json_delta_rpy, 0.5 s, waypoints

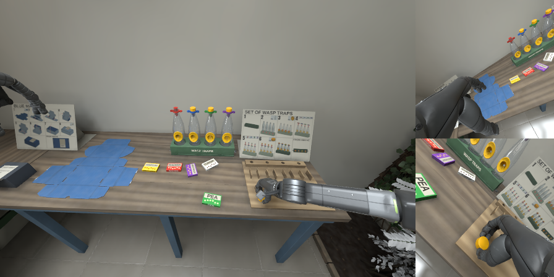R 461 -246 37, 0 0 -100, 99 16 0, 24, tips 15 27 124, 24 65 125, 6 66 125, -10 41 58, -22 41 52. L 383 438 483, 0 0 -100, -100 -8 0, 86, tips 15 4 125, 23 -97 126, 6 -97 125, -10 -40 66, -22 -39 60. Base. Head 0 36. Camera 82 1 647, 81 0 -59, 0 -100 0

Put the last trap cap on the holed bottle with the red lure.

{"right": {"position": {"x": 39.4, "y": 11.8, "z": 107.4}, "rotation": {"roll": 0.3, "pitch": 0.0, "yaw": 11.8}, "grip": 0.10, "thumb": {"thumb_x": 0.9, "thumb_y": 7.9, "thumb_z": -1.3}, "index": {"index_x": -0.7, "index_y": -5.0, "index_z": -1.0}, "middle": {"middle_x": 0.0, "middle_y": -3.8, "middle_z": -1.0}, "ring": {"ring_x": -0.9, "ring_y": 1.6, "ring_z": -2.2}, "little": {"little_x": -0.1, "little_y": 1.2, "little_z": -1.5}}, "left": {"position": {"x": -0.4, "y": -0.1, "z": 0.2}, "rotation": {"roll": 0.0, "pitch": -0.1, "yaw": 0.0}, "thumb": {"thumb_x": 0.1, "thumb_y": -0.6, "thumb_z": 0.0}, "index": {"index_x": 0.0, "index_y": -0.8, "index_z": 0.0}, "ring": {"ring_x": 0.0, "ring_y": -0.1, "ring_z": 0.1}, "little": {"little_x": 0.2, "little_y": 0.1, "little_z": 0.0}}, "base": {"forward": -0.1, "left": -0.1, "turn_left": 0.0}, "head": {"pan": 0.1, "tilt": 0.1}}
